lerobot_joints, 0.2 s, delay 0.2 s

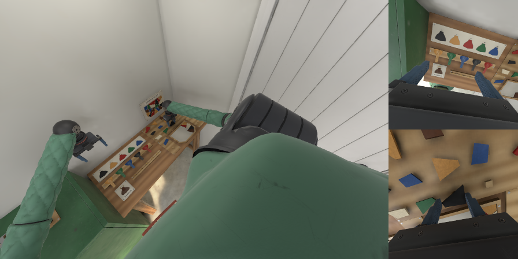R joints 13 43 -19 81 45 -82 16, 692 -570 38, 0 0 -100, -14 -99 0, 57. L joints 44 15 -54 92 44 -106 55, 763 -36 262, 0 0 -100, 0 -100 0, 110. Torso joints 946. Base. Camera 107 -67 930, 34 -50 -80, -83 -57 1
{"right_j1.pos": 12.6, "right_j2.pos": 43.3, "right_j3.pos": -19.4, "right_j4.pos": 80.9, "right_j5.pos": 44.9, "right_j6.pos": -82.2, "right_j7.pos": 15.6, "right_grip.pos": 52, "left_j1.pos": 44.0, "left_j2.pos": 15.0, "left_j3.pos": -53.9, "left_j4.pos": 91.8, "left_j5.pos": 44.0, "left_j6.pos": -106.0, "left_j7.pos": 55.1, "left_grip.pos": 100, "t1.pos": 945.5, "forward.pos": 0.0, "left.pos": 0.0, "turn_left.pos": 0.0}

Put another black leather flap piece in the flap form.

{"right_j1.pos": 8.4, "right_j2.pos": 41.8, "right_j3.pos": -12.7, "right_j4.pos": 84.0, "right_j5.pos": 42.4, "right_j6.pos": -85.2, "right_j7.pos": 37.8, "right_grip.pos": 50, "left_j1.pos": 44.0, "left_j2.pos": 15.0, "left_j3.pos": -53.9, "left_j4.pos": 91.8, "left_j5.pos": 44.0, "left_j6.pos": -106.0, "left_j7.pos": 55.2, "left_grip.pos": 100, "t1.pos": 945.5, "forward.pos": 0.0, "left.pos": 0.0, "turn_left.pos": 0.0}
